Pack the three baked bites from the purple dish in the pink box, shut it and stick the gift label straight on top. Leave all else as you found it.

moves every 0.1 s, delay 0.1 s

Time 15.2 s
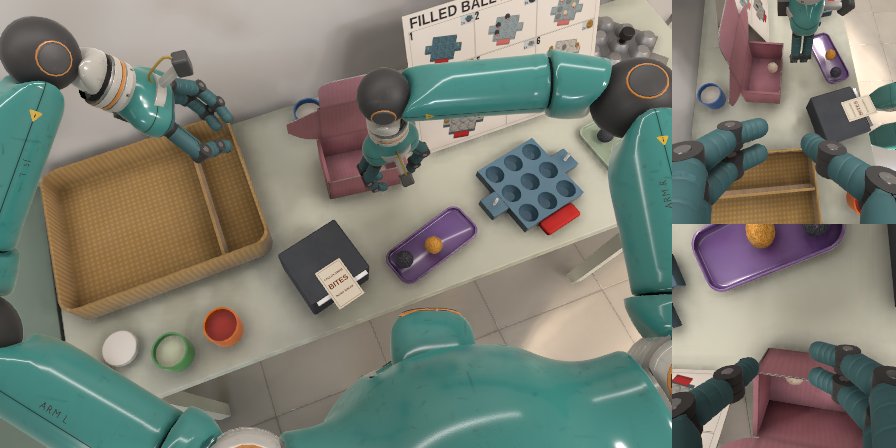C566 R519692359510599505407511464039t500471646i512528646m488527647e586624347 L454642353556582513522500403025t500522645i512480646m488480646e398624281

R535508456498491515500
R530506462499493512500
R521504473499495508500
R512502485499497505500e521498490
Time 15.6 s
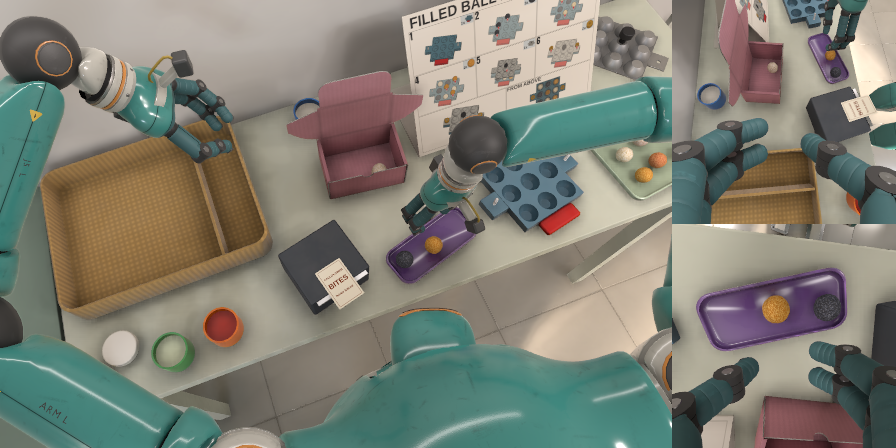C566 R533695341487599503413490452039t500471646i512528646m488527647e615627342 L454641353556582513522500403025t500522645i512480646m488480646e398624281

Re508497496
R501500499
hold
hold
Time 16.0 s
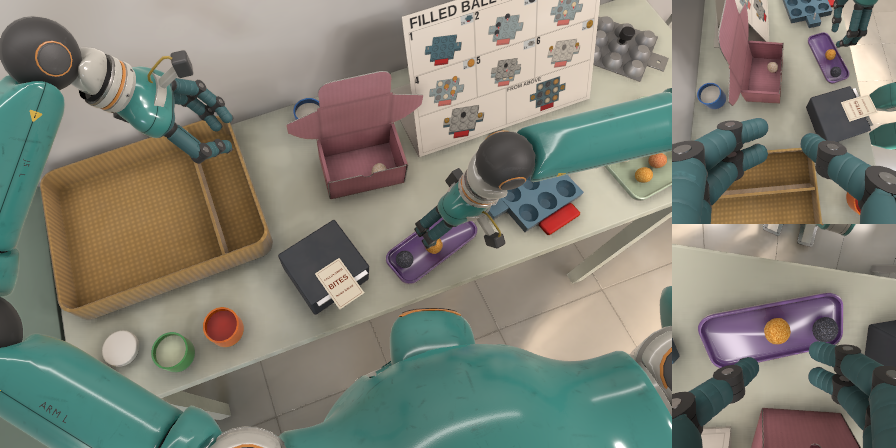C566 R536695336482598502415486450039t500471646i512528646m488527647e620626339 L454642353556582513522500403025t500522645i512480646m488480646e398625281

R500504500
R500509500
R499516500
R499521500
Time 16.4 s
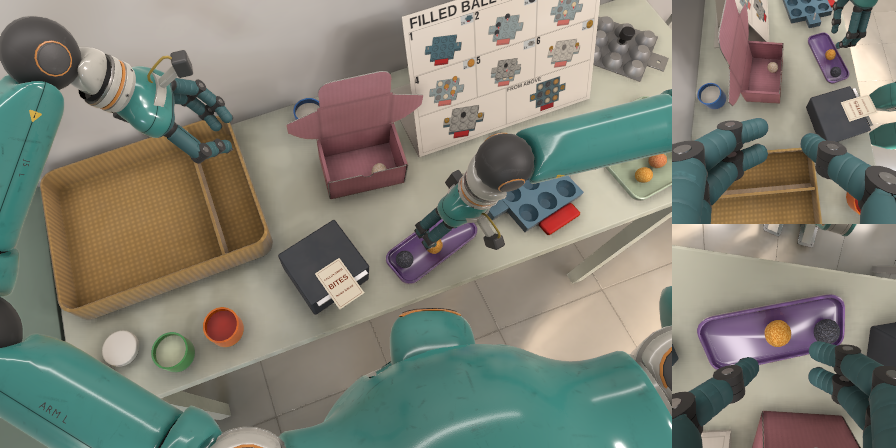C566 R536697336482598502415486450039t500471646i512528646m488527647e620627339 L454641353556582513522500403025t500522645i512480646m488480646e398624281

R500523500
R500521500
R500519500
R500516500t500504500i500496500m500495500
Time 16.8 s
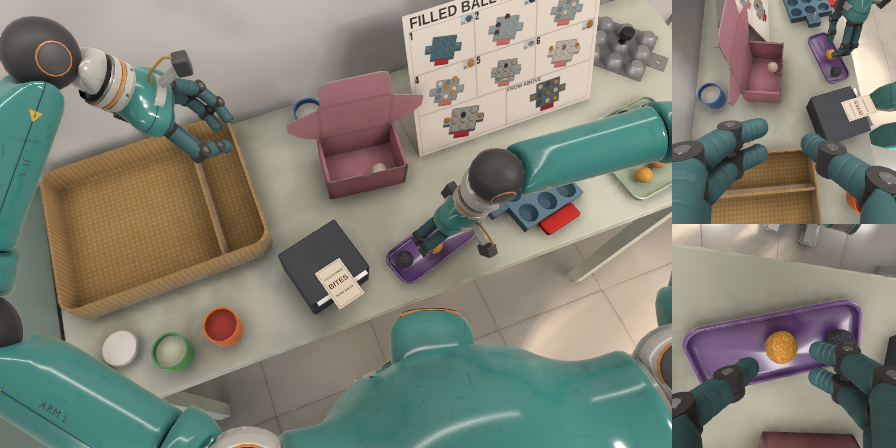C566 R536706336483598502415486450039t500471646i512528646m488527647e619633341 L454642353556582513522500403025t500522645i512480646m488480646e398624281

R500512500t500511500i500489500
R500509500t500507500m500495500
R500505500t500505500i500495500m500495500
Rt500503500i500497500m500495500
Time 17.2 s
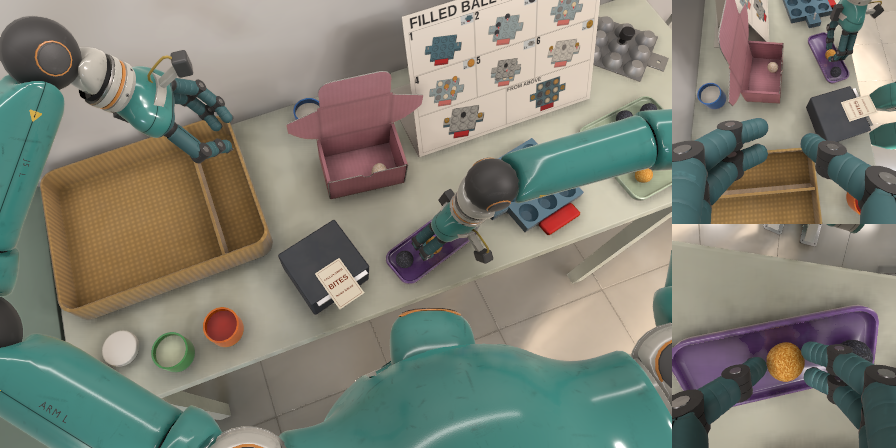C566 R536712336482598502415486450025t500479646i512520647m488523647e619637341 L454641353556582513522500403025t500522645i512480646m488480646e398624281

Rm500499500
Rt500503499i500497499m500499499
Rt500503499m500499499
hold
